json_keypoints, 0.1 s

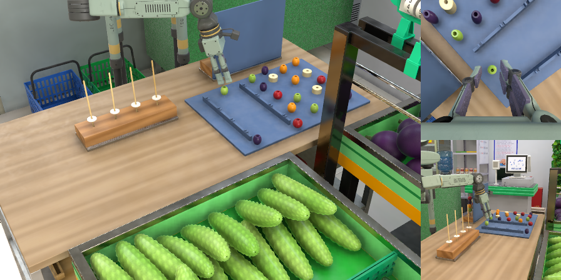R 618 232 82, 8 28 -96, 96 -27 1, 37. Base. Camera 2050 -5 934, -78 10 -61, 14 99 -1
{"arm": {"points": [608.3, 198.9, 196.9, 590.8, 240.0, 81.9, 645.7, 224.8, 82.2]}, "base": [0.0, 0.0, 0.000]}

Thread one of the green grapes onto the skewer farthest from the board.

{"arm": {"points": [610.5, 195.2, 195.0, 592.8, 235.9, 79.9, 647.8, 220.9, 80.3]}}
